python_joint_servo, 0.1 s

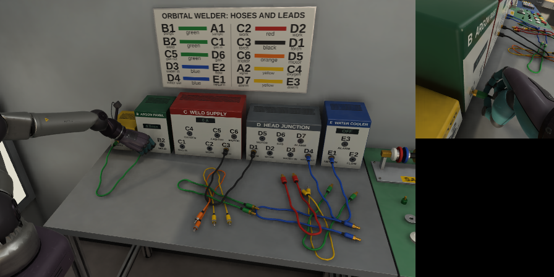R joints -39 84 -66 70 36 38 98, 722 -43 33, 43 -1 -90, -2 -100 0, 0, tips 10 38 105, 19 57 108, 6 45 62, -10 43 56, -22 42 51. Torso joints 687. Base. Camera -316 -541 761, 83 19 -53, 20 -98 -5
arm.servo_j([-0.687, 1.470, -1.144, 1.225, 0.620, 0.660, 1.717])
arm.gripper.move(0.000)
arm.move_thumb(0.010, 0.038, 0.105)
arm.move_index(0.019, 0.057, 0.108)
arm.move_middle(0.006, 0.045, 0.062)
arm.move_ring(-0.010, 0.043, 0.056)
arm.move_little(-0.022, 0.042, 0.051)
torso.move(0.687)
base.move(0.000, 0.000, 0.000)

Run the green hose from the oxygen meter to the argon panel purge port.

arm.servo_j([-0.697, 1.459, -1.132, 1.255, 0.621, 0.631, 1.697])
arm.move_thumb(0.019, 0.055, 0.095)
arm.move_index(0.022, 0.037, 0.096)
arm.move_ring(-0.010, 0.044, 0.056)
